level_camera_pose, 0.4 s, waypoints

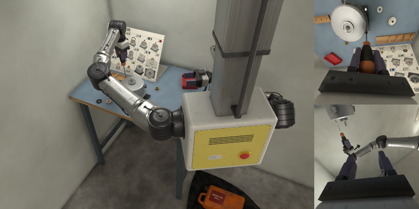R 123 914 1132, -99 0 -10, 10 0 -99, 56. L -232 852 1283, 0 100 0, -72 0 70, 29. Base. Camera 1922, -3 69 72, 100 4 0
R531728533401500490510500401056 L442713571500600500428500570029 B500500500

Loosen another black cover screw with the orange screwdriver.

L443714570500600500402500481023
